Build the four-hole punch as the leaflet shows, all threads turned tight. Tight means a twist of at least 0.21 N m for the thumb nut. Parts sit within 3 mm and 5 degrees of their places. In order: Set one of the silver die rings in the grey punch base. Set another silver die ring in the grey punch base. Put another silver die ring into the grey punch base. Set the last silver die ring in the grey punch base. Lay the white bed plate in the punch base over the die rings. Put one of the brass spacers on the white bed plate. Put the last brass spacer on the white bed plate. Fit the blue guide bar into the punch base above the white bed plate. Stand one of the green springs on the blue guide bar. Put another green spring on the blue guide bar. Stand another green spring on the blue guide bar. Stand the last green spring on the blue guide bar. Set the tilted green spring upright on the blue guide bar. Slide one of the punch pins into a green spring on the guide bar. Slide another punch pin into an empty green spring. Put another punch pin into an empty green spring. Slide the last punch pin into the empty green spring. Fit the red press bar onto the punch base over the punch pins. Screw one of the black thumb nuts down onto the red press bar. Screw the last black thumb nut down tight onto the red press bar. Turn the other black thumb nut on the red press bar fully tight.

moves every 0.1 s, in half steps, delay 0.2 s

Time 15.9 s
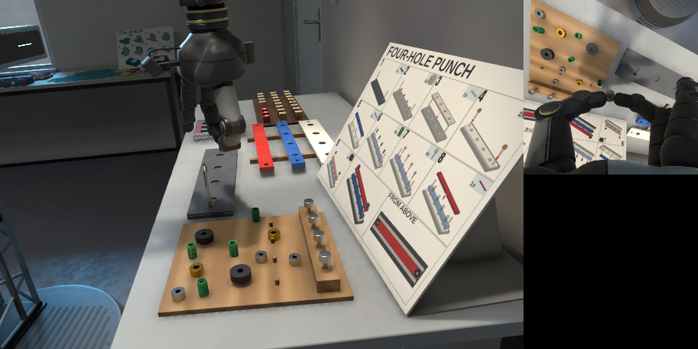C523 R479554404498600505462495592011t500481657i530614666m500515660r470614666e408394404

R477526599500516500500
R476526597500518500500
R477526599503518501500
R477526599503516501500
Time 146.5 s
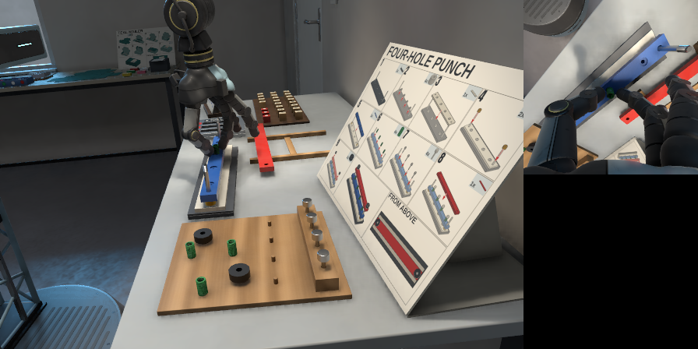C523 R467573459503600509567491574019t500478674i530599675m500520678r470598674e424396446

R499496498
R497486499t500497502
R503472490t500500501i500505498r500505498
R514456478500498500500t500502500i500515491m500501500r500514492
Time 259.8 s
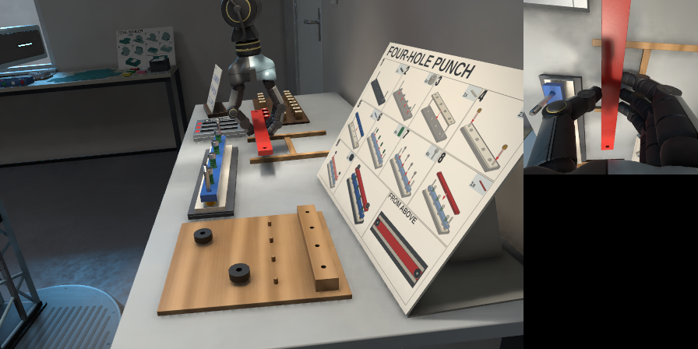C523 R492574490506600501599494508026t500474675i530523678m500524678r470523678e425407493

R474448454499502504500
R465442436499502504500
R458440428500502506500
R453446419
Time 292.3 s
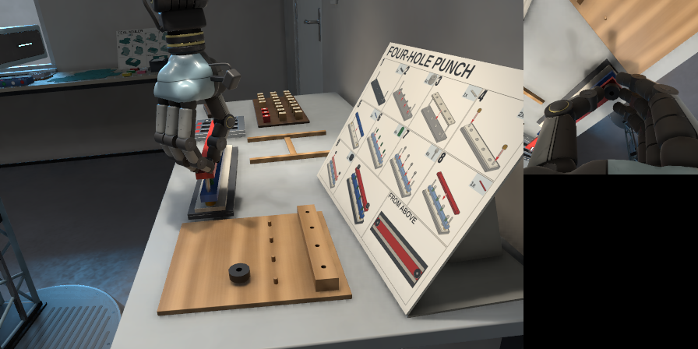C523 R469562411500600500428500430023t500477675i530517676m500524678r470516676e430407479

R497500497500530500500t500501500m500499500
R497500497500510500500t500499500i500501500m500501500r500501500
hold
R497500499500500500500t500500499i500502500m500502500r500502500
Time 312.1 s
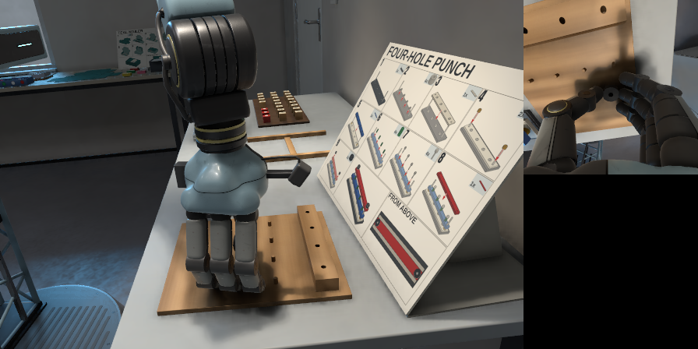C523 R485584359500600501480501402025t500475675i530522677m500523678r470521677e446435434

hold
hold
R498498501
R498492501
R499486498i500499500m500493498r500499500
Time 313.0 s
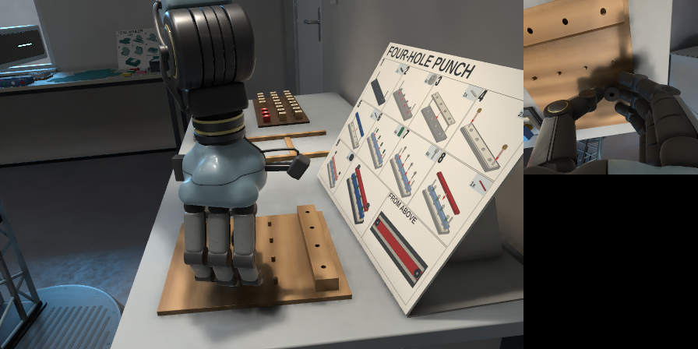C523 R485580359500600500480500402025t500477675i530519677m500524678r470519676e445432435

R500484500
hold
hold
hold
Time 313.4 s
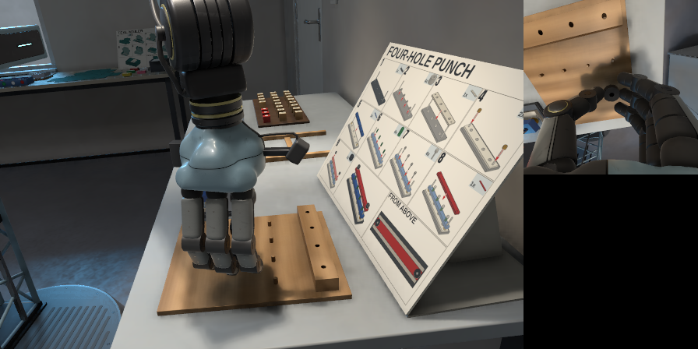C523 R485576359500600500480500402024t500477675i530519677m500524678r470518676e444430436

hold
R500486500
R499470504500496500500
R496454518500482500500e487464524
R493444536500466500500
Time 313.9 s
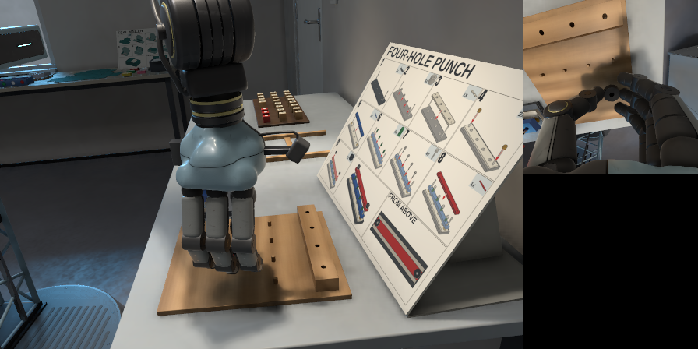C523 R485574359500600500480500402024t500477675i530519677m500524678r470518676e443428436

R492452556498446501500
R490464569498430501500
R489474578501424502500
R489472578501424502500
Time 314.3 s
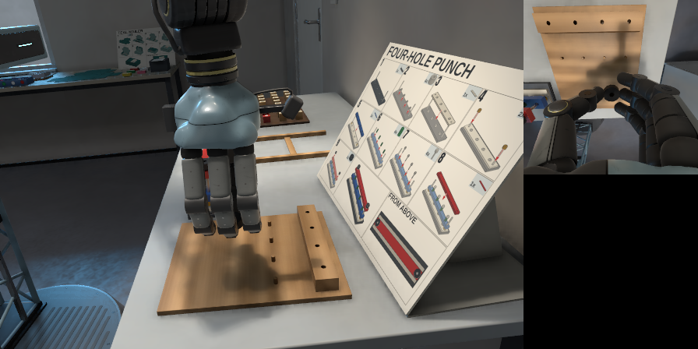C523 R484565366501600500504500400024t500477675i530519677m500524678r470518676e440419441

R488472576501426502500
R488472576500426500500e465448522
R488474576500424500500
R489474578501424502500
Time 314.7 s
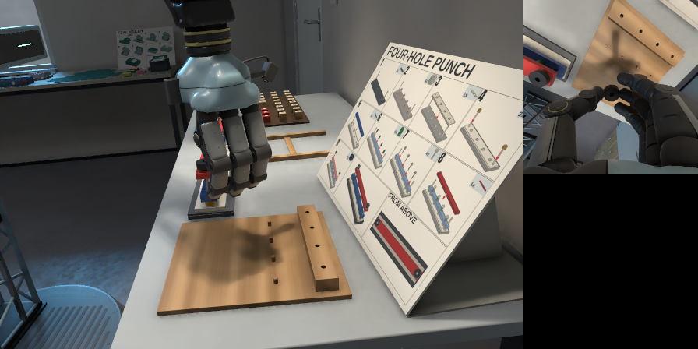C523 R482559383500600500558500418024t500477675i530519677m500524678r470518676e432406445

R489474578501424502500
R489474578501426502500
R488476576500426500500
R488478576500424500500
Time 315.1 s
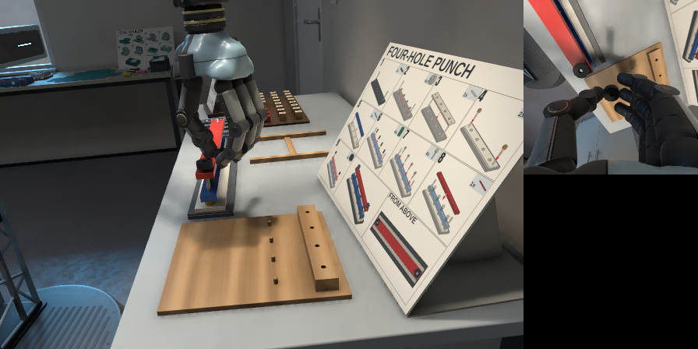C523 R479554400500600500593500463024t500477675i530519677m500524678r470518676e424395449

R488480576501424502500
R489482578501426502500t500505499m500490497e471474514
R491484577500426500500e474476515
R489486578500424500500e474478511
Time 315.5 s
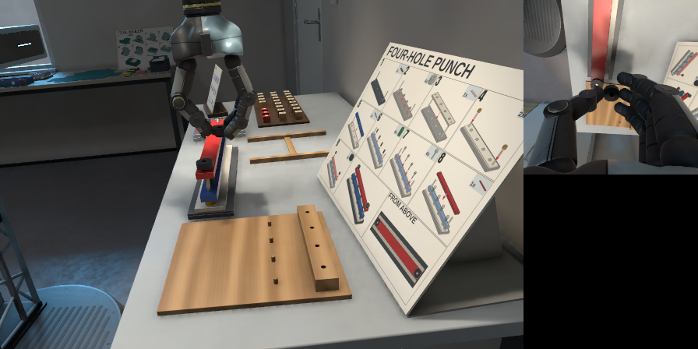C523 R476549416500600500598500519024t500477675i530519677m500524678r470518676e416387451

R488488576501424502500
R488490576501426502500
R488492576500426500500
R488494576500426500500
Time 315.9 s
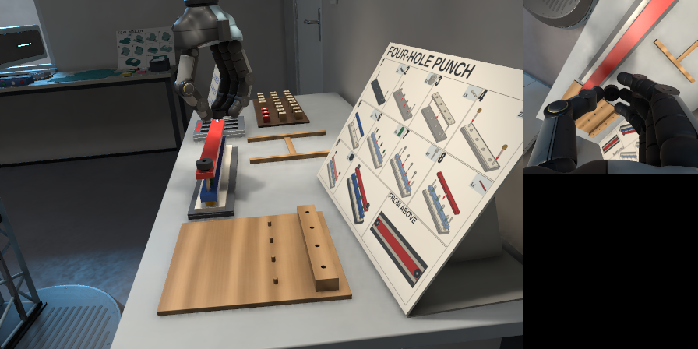C523 R474546433500600500572500569025t500476675i530519677m500524678r470518676e410382454

R488496576500424500500
R489496578501424502500
R489496578501426502500
R489496578500426500500
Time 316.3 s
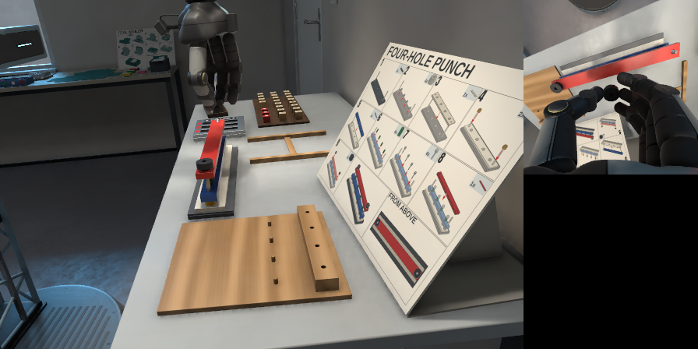C523 R471544450500600499523501597025t500476675i530519677m500524678r470518676e406379455

R488498576502426499500e493496511
R488498576502426499500e497498510
R488496576500426500500
R489496573500428500500
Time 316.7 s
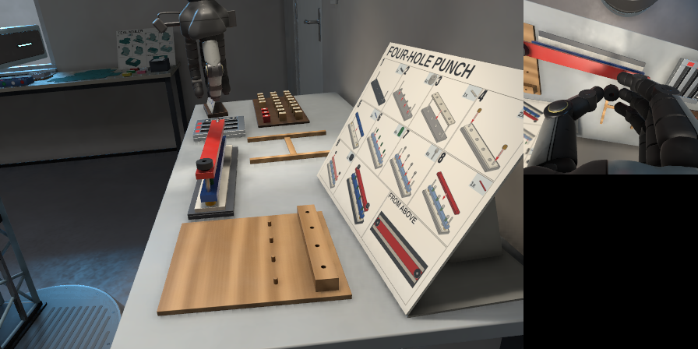C523 R468544468500600500461500592025t500476675i530519677m500524678r470518676e405378458

R489500567500436500500
R491508554502448499500
R495524534503468501500
R498536513501486502500
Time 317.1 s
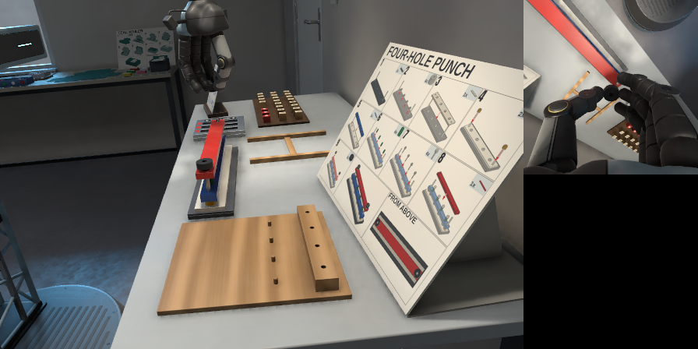C523 R466543484500600499421501561025t500476675i530519677m500524678r470518676e405379459

R501532502
R500520500
hold
hold
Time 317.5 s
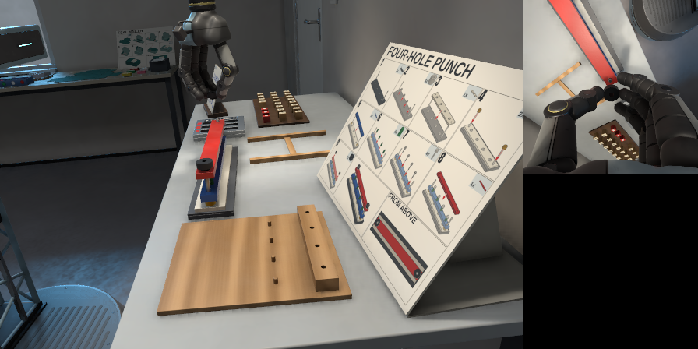C523 R466549487499600500415500552025t500476675i530519677m500524678r470518676e410382460

hold
hold
hold
hold
hold
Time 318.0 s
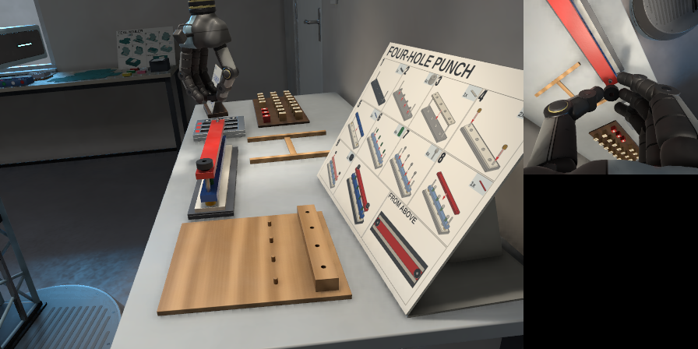C523 R466550487500600500415500553025t500476675i530519677m500524678r470518676e410382460

R500512500i500499500m500489496
R502522499
R502532499
R502534499
R500530500
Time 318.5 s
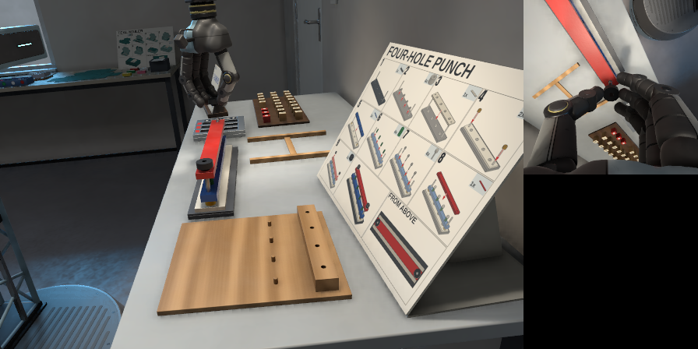C523 R466553487499600500415500553024t500476675i530518676m500523678r470518676e412384461

R500524500499500498500
R500518500
R500512500
R500508500
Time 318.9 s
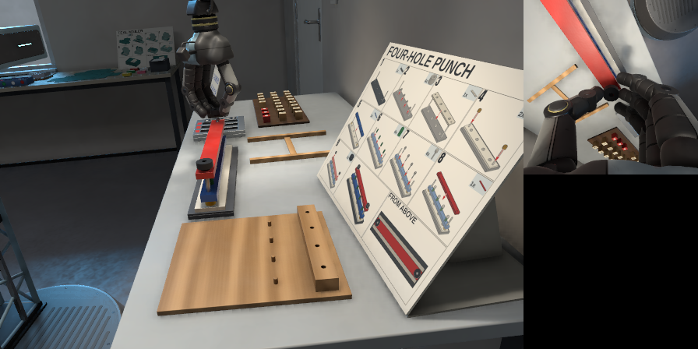C523 R466560487500600500415500553024t500476675i530518676m500523678r470518676e417388463

R500508500
hold
Rt500507498m500491497r500499500
hold
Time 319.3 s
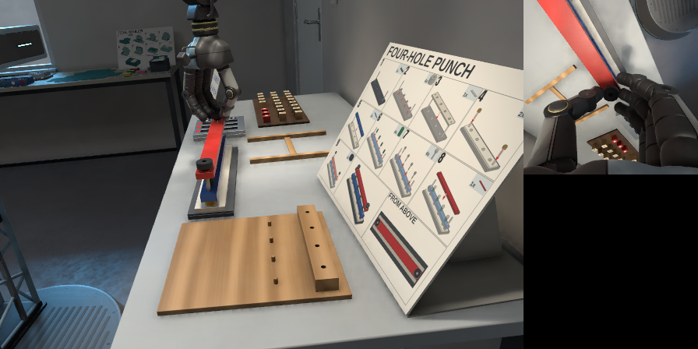C523 R466562487500600500415500553023t500476675i530518676m500522677r470518676e418389463

hold
R499500498500526500500t500508498i500499500r500499500
R499500498500556500500m500490497
R499500498500580500500t500508498r500499500e490496539
R499500498500596500500t500509498i500499500m500489497
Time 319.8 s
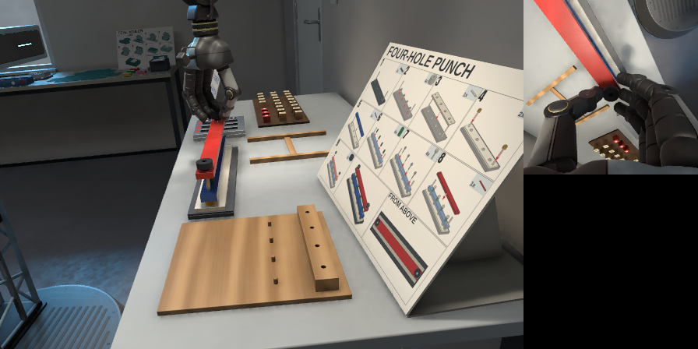C523 R466562486500600500419500559023t500476675i530518676m500523677r470517676e418389464

R499500498500604500500
R497500499500604500500e486500551
R497500499500604500500
R497500499500604500500t500506498m500489497
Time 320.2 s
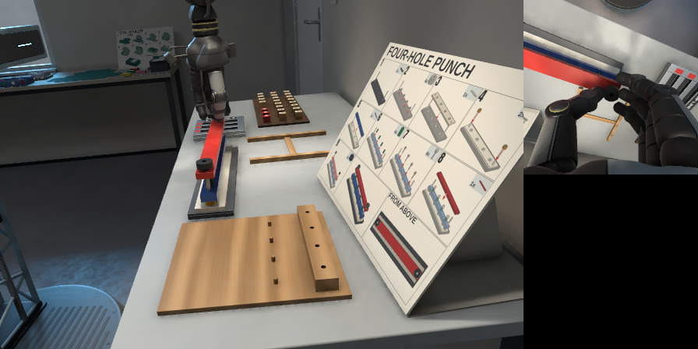C523 R466562486500600500483500599023t500478676i530517676m500524678r470517676e415389475

R497502499500604500500e489504553
R497502499500604500500t500505498i500501500m500490497
R497500499500604500500
R499500498500604500500t500504499m500490498r500501501e485510556
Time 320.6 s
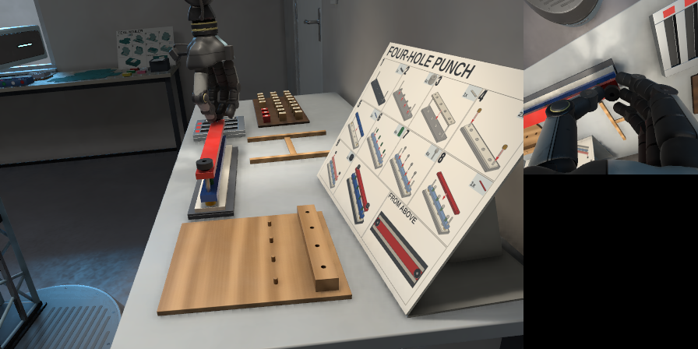C523 R466562486500600500550500587023t500478676i530516676m500524678r470517676e413389483

R499502498500604500500
R498502501500604500500m500488497
R497502499500604500500m500490497
R497502499501604502500m500491498e485520560
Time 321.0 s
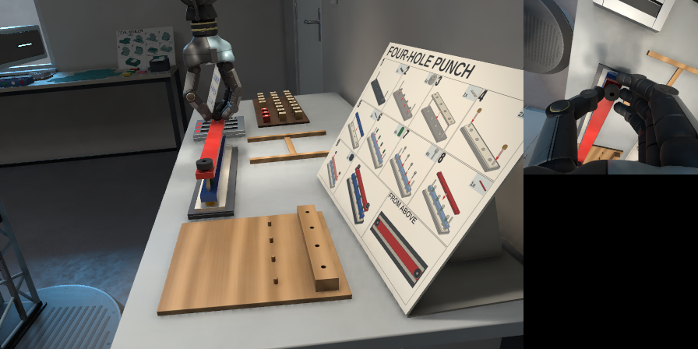C523 R466562487500600500599500516023t500477676i530517676m500524678r470518677e409392497

R497502499501602502500t500504499i500501501
R498502501500600500500t500503499m500492498
R497502499500598500500
R499502498500598500500m500493498r500501500e486528558
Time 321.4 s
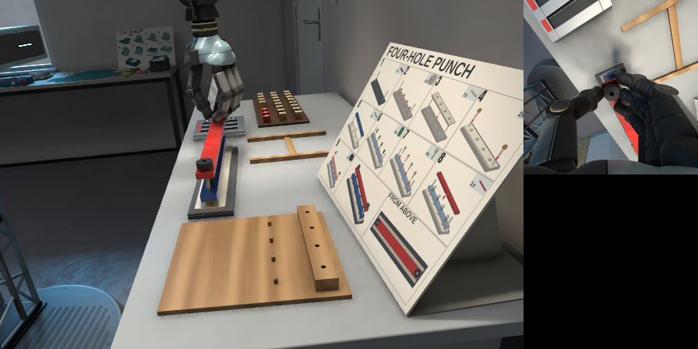C523 R466562487500600500587500450023t500477676i530518677m500524678r470518677e406395506

R500502500501598502500m500492498
R500502500500596500500
R500502500500594500500
R500502500500592500500e485532548
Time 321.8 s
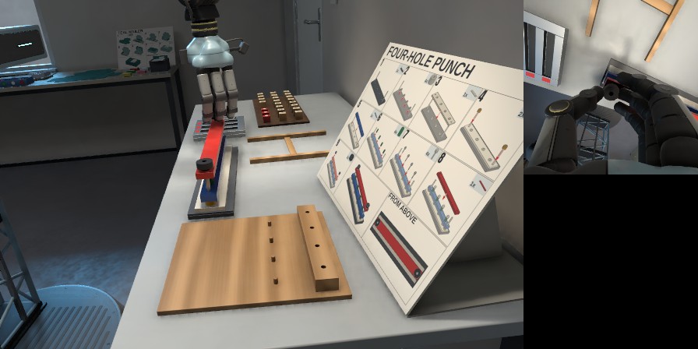C523 R466562487500600500530500405024t500476676i530518677m500523678r470518677e403400518

R500502500500586500500t500505498
R499502498500576500500
R499502498501558502500t500503499m500495499
R499500498501530502500t500501500m500499500
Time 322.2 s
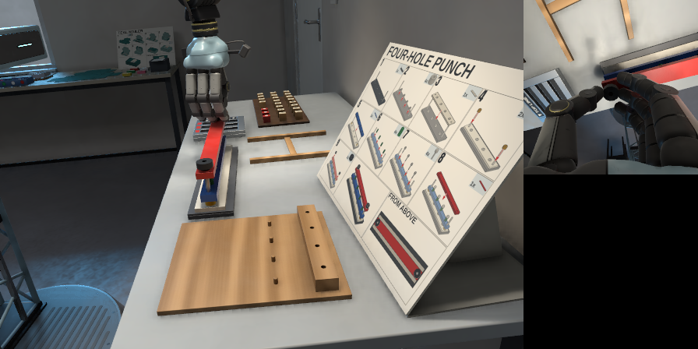C523 R466562487500600500463500407024t500476676i530518677m500523678r470519677e400406527

R499500498500510500500t500500501i500501500m500501500
Rt500499500m500501500r500501500
R499502498i500502500m500501500r500502500
R499502498500502500500t500499499i500502500m500502500r500502500
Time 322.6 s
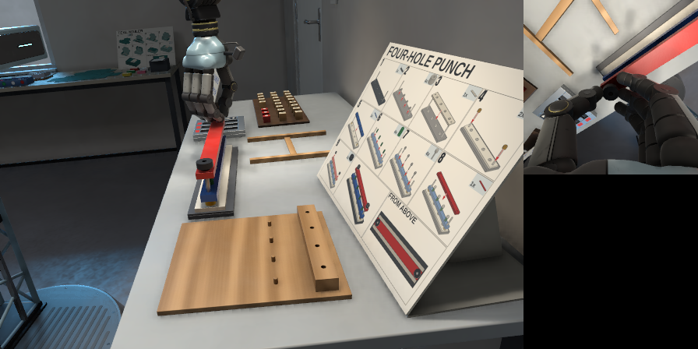C523 R466562487500600500439500421025t500475677i530519677m500523678r470519677e399408530

R499500498500492500500t500496499i500505500m500505500r500505500e499502504
R499496498500466500500t500494499i500508500m500506499r500508500
R500496500498440501500t500494499m500504499
R499498498500422500500t500497500m500501500r500505501
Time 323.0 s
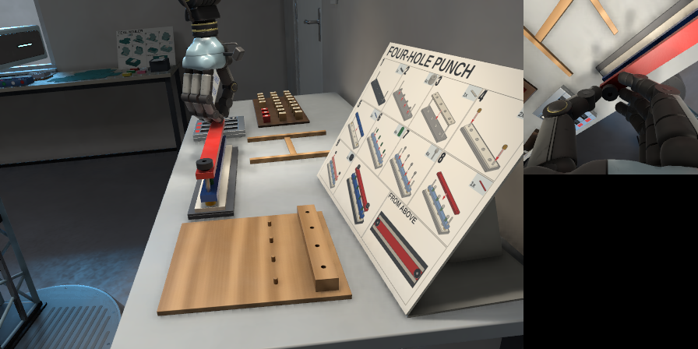C523 R466562487500600500440500420030t500472676i530521677m500525678r470521677e399408530

R499498498500412500500t500500501
R500498500500408500500t500501500e512474460
R500498500500408500500i500501501
R500500500500406500500
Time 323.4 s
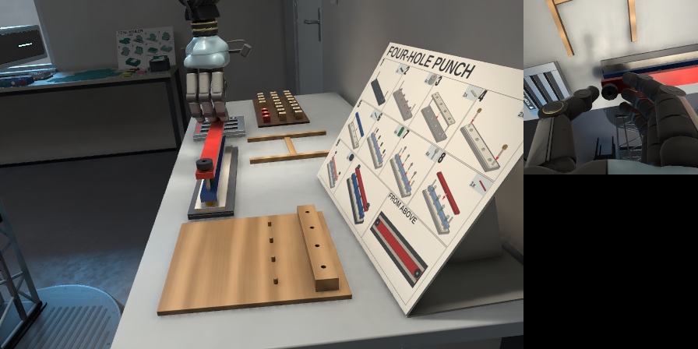C523 R466561486500600500491500400038t500468676i530528677m500529678r470528678e402403523

R501500497500404500500e513476453
R500498500500402500500
R499500503500402500500
R500500500500400500500
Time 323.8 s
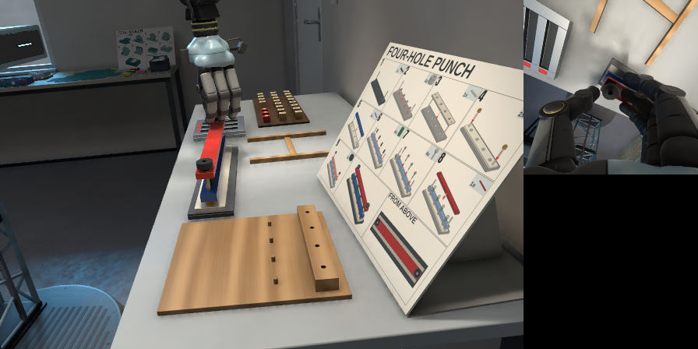C523 R466561486500600500565500424037t500469676i530529678m500529678r470529678e405396511

R501498497500396500500e514482449
R500498500500394500500
R500500500500394500500
R499500498500394500500
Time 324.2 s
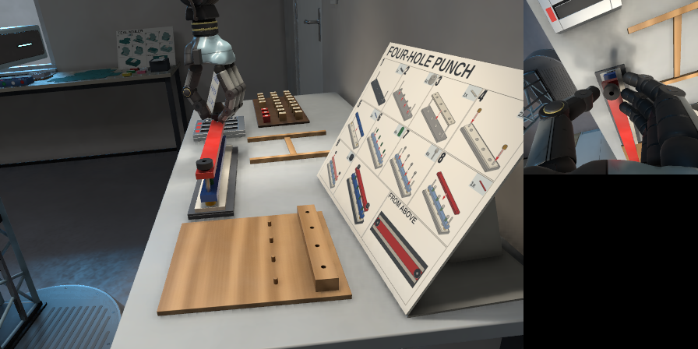C523 R466561486500600500598500481037t500469676i530529678m500529678r470529678e407393502

R499498498500394500500
R500498500500396500500e513490451
R500500500500396500500
R500500500500394500500
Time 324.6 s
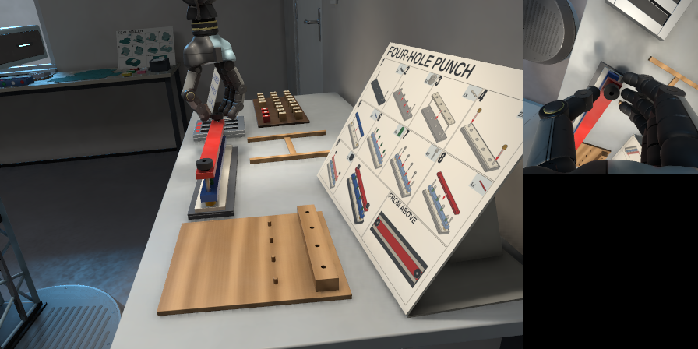C523 R466561486500600500582500557037t500469676i530529678m500529678r470529678e411390490

R499500498500394500500
R500500500500394500500e512498454
R500500500500394500500
R500498500500396500500
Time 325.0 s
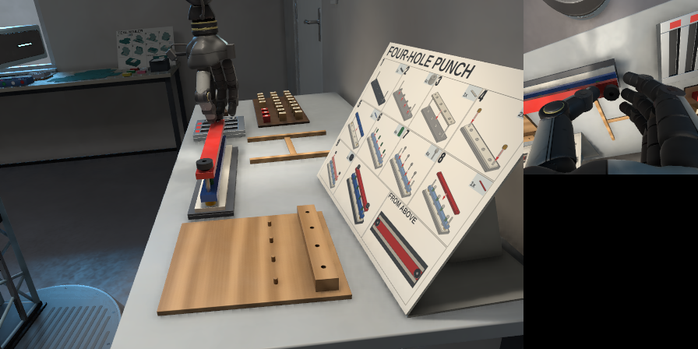C523 R466561486500600500516500599037t500469676i530529678m500529678r470529678e413389479

R499498498500396500500
R500502500500402500500
R500504500500418500500
R500504500500444500500e506504481
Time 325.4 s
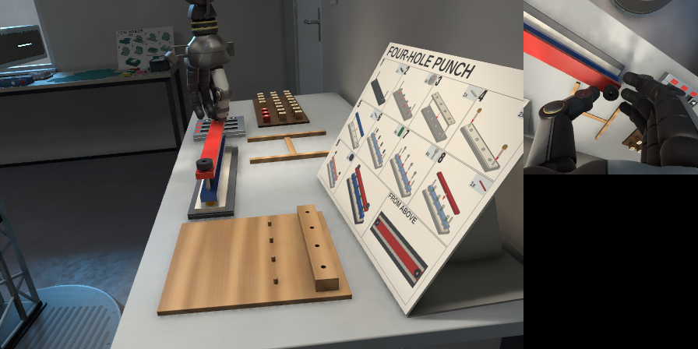C523 R466561486500600500441500580037t500469676i530529678m500528678r470529678e416389469

R500502500500474500500
hold
hold
hold
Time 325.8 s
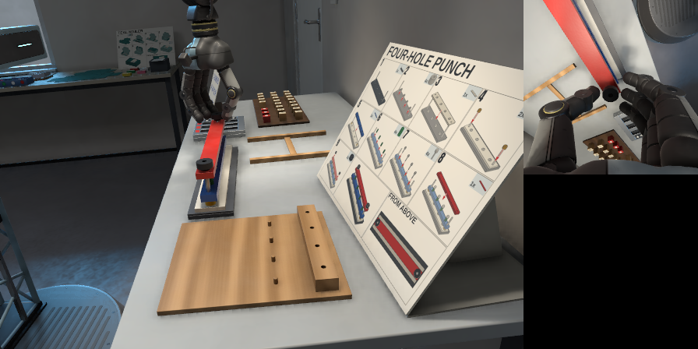C523 R466562487500600500412500547037t500469676i530529678m500528678r470529678e418390464

R500498500500502500500t500503500i500496500m500497500r500496500
R500498500500504500500t500505500i500494500m500495500r500495500
Ri500494500m500495500r500495500
R501500497500502500500t500505500i500494500m500495500r500495500
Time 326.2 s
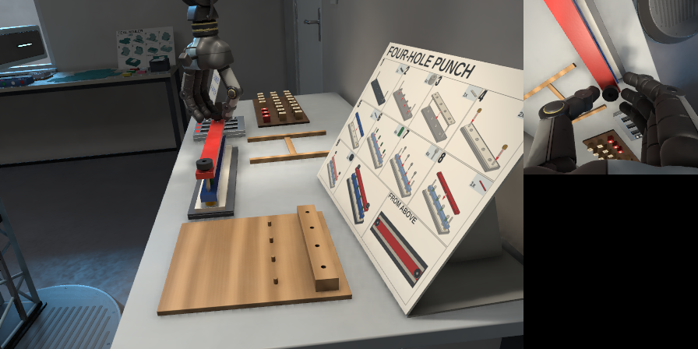C523 R466562487500600500412500548036t500469676i530528678m500528678r470528678e418389464

R502500499500502500500t500505500m500495500r500495500
R502500499500506500500t500505500m500499500
R500500500500528500500t500502499i500499499m500498499r500499499
R499500498500554500500t500505498i500497499m500495498r500498499
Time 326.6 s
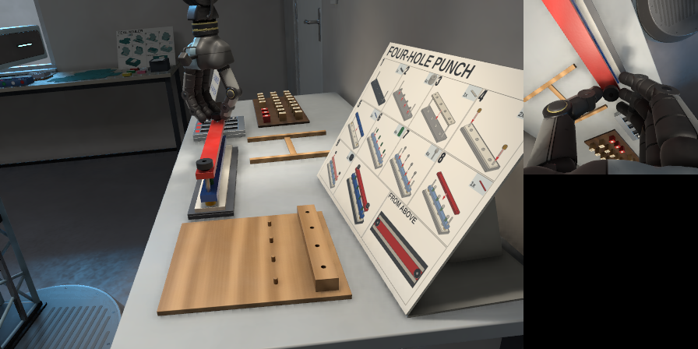C523 R466562486500600500413500550026t500475676i530521678m500524679r470522678e418389464

R499500498500580500500t500508496i500496498m500493497r500497498
R500500500500598500500t500508497i500496499
R498500501500606500500t500508497i500497499m500492498
R498500501500606500500t500508498i500497500m500490498r500497500
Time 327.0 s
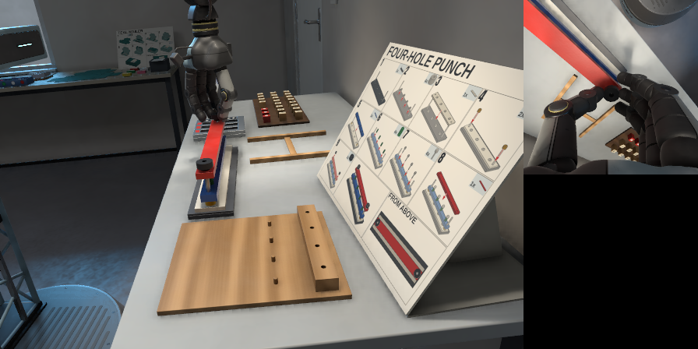C523 R466562486500600500437500578024t500477675i530518677m500524678r470519677e416389468

R497498499500606500500r500498500e487500553
R500498500500606500500i500498500r500498500
R500500500500606500500t500508498m500489497
R500500500500606500500t500507498m500490498
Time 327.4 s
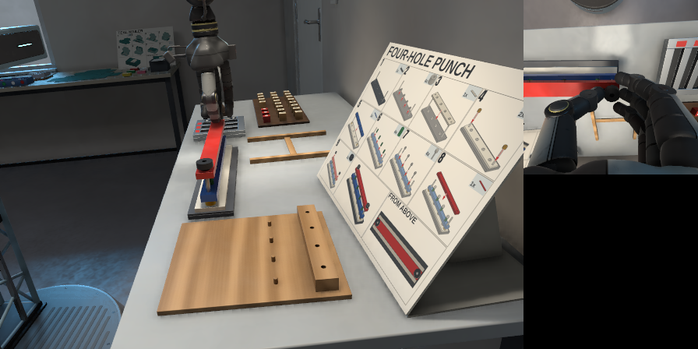C523 R465562486500600500522500598023t500478675i530514677m500525679r470516676e413389481

R499500498500606500500t500506498m500491498e483508556
R499500498500606500500t500505499i500501500r500501501
R500500500500606500500t500503499m500492498
R499502498500606500500i500502501r500502501
